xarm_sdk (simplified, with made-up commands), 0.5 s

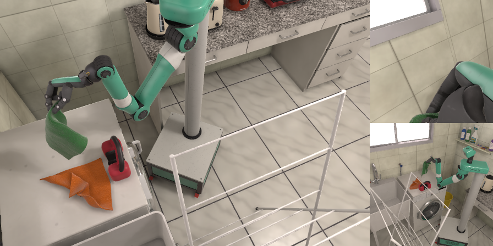R 609 -338 1354, 77 -13 -63, -8 -99 10, 0, tips 26 47 152, 25 70 153, 9 56 78. Camera 1067 404 2288, -52 -20 -83, -37 93 0
arm.set_servo_cartesian([608.6, -337.9, 1354.5, 170.5, -50.5, 2.8])
arm.set_gripper_position(0)
arm.move_thumb(25.7, 46.7, 151.7)
arm.move_index(24.6, 69.7, 153.2)
arm.move_middle(9.1, 55.5, 78.5)

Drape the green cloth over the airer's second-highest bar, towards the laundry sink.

arm.set_servo_cartesian([657.9, -228.6, 1407.1, 167.1, -52.1, 11.0])
arm.move_thumb(25.5, 74.3, 139.6)
arm.move_index(29.6, 43.8, 141.2)
arm.move_middle(9.1, 55.6, 79.2)
